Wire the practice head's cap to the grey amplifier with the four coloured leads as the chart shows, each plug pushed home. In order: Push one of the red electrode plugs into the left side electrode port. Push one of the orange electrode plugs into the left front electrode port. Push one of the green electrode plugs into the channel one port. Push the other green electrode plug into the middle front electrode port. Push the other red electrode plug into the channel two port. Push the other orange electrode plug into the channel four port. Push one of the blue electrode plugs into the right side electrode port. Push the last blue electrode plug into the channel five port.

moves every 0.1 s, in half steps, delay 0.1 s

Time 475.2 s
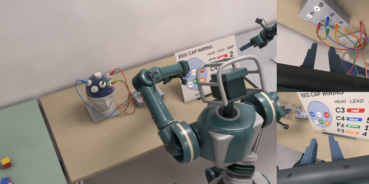C541 R628750620435571527559525577027e701767572 L515792612442569542444503417027e498733537

L504400495502500514500
L504438495501500512500
L501476498
hold
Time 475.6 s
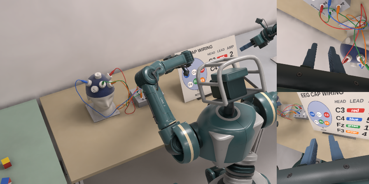C541 R628750620435571528559524577027e701767572 L516775611436564543444500417027e502726533

hold
hold
hold
hold
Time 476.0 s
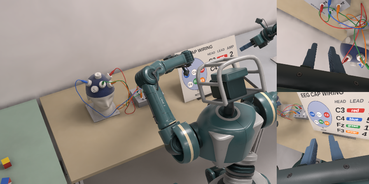C541 R628750620435571527559524577027e701767572 L516775611436564543444500417027e502726533

hold
hold
hold
hold
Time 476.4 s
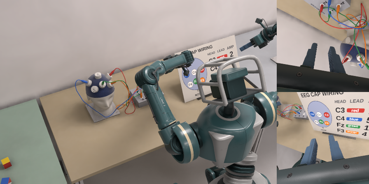C541 R628750620435571527559524577027e701767572 L516775611436564543444500417027e502726533

done
